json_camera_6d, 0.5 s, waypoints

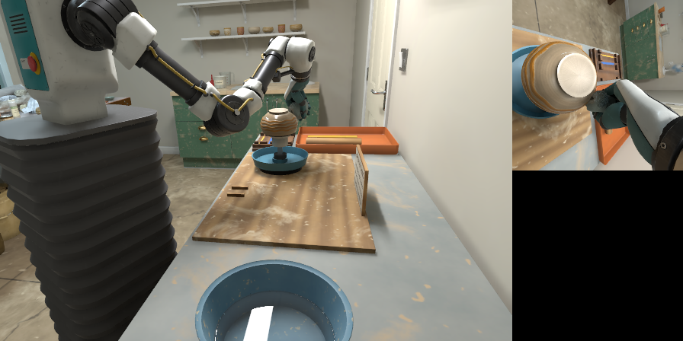R 159 -185 1092, 45 84 32, -47 -8 88, 0, tips 15 47 121, 23 58 125, 4 57 125, -12 53 121, -27 55 109. Base. Camera 412, -5 -93 -36
{"arm": {"position": [0.159, -0.185, 1.092], "rotation": [-0.762, 0.544, -0.352, -0.466, -0.082, 0.881], "gripper": 0.000, "thumb": [0.015, 0.047, 0.121], "index": [0.023, 0.058, 0.125], "middle": [0.004, 0.057, 0.125], "ring": [-0.012, 0.053, 0.121], "little": [-0.027, 0.055, 0.109]}, "base": [0.000, 0.000, 0.000]}

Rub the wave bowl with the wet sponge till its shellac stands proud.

{"arm": {"position": [0.141, -0.198, 1.113], "rotation": [-0.669, 0.602, -0.437, -0.576, -0.048, 0.816], "gripper": 0.000, "thumb": [0.018, 0.066, 0.111], "index": [0.020, 0.041, 0.118], "middle": [0.005, 0.049, 0.121], "ring": [-0.012, 0.052, 0.121], "little": [-0.027, 0.055, 0.109]}, "base": [0.000, 0.000, 0.000]}
